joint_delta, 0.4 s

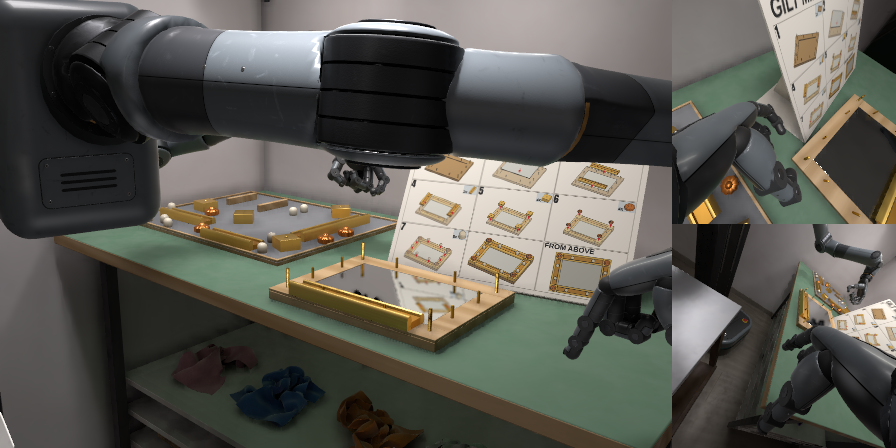R joints 33 87 -38 70 128 -94 -105, 456 -526 104, -1 1 -100, -10 100 1, 71, tips 17 -13 122, 29 105 124, 6 43 75, -13 40 67. L joints 38 44 -21 92 76 -85 41, 611 169 140, -43 -52 -74, -90 16 41, 34, tips 17 -12 110, 27 -80 112, 6 -44 75, -13 -40 67. Torso joints 627. Base. Camera -112 -860 393, 53 81 -25, 84 -55 1

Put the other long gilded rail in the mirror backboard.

R500500500500500500500499t500500500i500500500m500500500r500500500 L456478536511438581712501t500500500i501500500m500500499r500500500 B500500500
